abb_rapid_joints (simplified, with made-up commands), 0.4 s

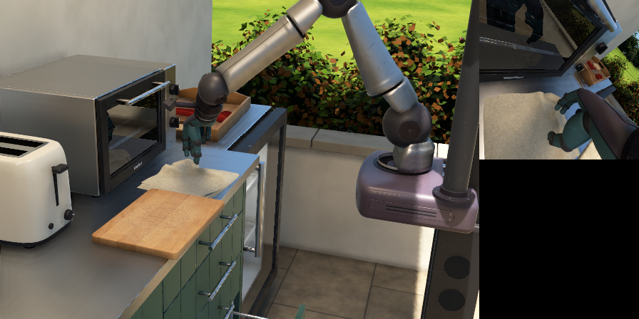R joints -10 34 9 96 -55 50 105, 592 53 978, 1 0 -100, 62 -78 0, 43, tips 15 17 124, 24 76 126, 6 76 125, -10 40 66, -21 39 59. Torso joints 700. Camera 30 1467 1535, 27 -90 -35, -95 -30 3
MoveAbsJ [-9.7,33.9,8.9,95.6,-55.2,49.7,105.0], v10, fine, tool0;
g_MoveTo 43.4;
Set_thumb [15.0,17.3,124.2];
Set_index [23.5,75.8,125.8];
Set_middle [6.4,75.7,125.3];
Set_ring [-9.8,40.0,65.8];
Set_little [-21.4,38.7,59.2];
Set_torso [700.4];

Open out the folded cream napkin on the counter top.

MoveAbsJ [-12.6,35.3,8.6,93.5,-51.7,56.3,110.3], v30, fine, tool0;
g_MoveTo 43.8;
Set_thumb [14.8,17.4,124.3];
Set_index [23.6,75.7,125.8];
Set_ring [-9.9,40.0,65.8];
Set_little [-21.1,38.6,59.2];
